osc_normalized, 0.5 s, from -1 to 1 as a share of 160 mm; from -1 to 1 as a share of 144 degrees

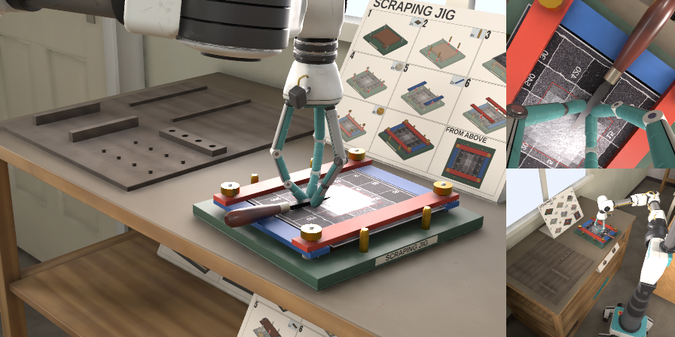R 433 -487 49, -3 1 -100, 30 95 0, 6, tips 0 -13 199, 2 6 199, -8 5 199. Base. Camera -528 -985 508, 79 49 -36, 52 -85 0

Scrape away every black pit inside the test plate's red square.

[0.127, 0.324, 0.015, -0.002, 0.001, 0.160, 1.00, 0.000, 0.000, 0.000, 0.000, 0.000, 0.000, 0.000, 0.000, 0.000, 0.000, -0.002, 0.000]
